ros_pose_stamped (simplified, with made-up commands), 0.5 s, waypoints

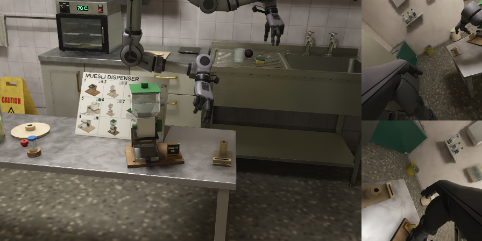R 298 -359 193, -29 -15 -95, 33 -94 4, 96, tips 15 -12 123, 26 104 125, 5 106 126, -11 40 66, -27 38 59. L 666 118 420, -1 -2 -100, -20 98 -2, 96, tips 15 12 123, 26 -104 125, 5 -106 125, -11 -40 66, -27 -38 60. Base. Camera 209 -1749 756, 1 92 -39, 100 1 3
right_pose: {position: {x: 0.2985, y: -0.3585, z: 0.1931}, orientation: {x: 0.973, y: 0.163, z: -0.158, w: 0.049}}
right_gripper: {position: 0.0960}
right_thumb: {thumb_x: 0.0148, thumb_y: -0.0117, thumb_z: 0.1231}
right_index: {index_x: 0.0258, index_y: 0.1040, index_z: 0.1249}
right_middle: {middle_x: 0.0050, middle_y: 0.1060, middle_z: 0.1256}
right_ring: {ring_x: -0.0113, ring_y: 0.0403, ring_z: 0.0657}
right_little: {little_x: -0.0271, little_y: 0.0376, little_z: 0.0590}
left_pose: {position: {x: 0.6664, y: 0.1184, z: 0.4199}, orientation: {x: 0.103, y: -0.995, z: 0.011, w: 0.008}}
left_gripper: {position: 0.0960}
left_thumb: {thumb_x: 0.0148, thumb_y: 0.0120, thumb_z: 0.1228}
left_index: {index_x: 0.0258, index_y: -0.1039, index_z: 0.1250}
left_middle: {middle_x: 0.0050, middle_y: -0.1062, middle_z: 0.1254}
left_ring: {ring_x: -0.0113, ring_y: -0.0403, ring_z: 0.0660}
left_little: {little_x: -0.0271, little_y: -0.0378, little_z: 0.0597}
base: {forward: 0.0000, left: 0.0000, turn_left: 0.000}

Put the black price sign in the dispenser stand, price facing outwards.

finished: true
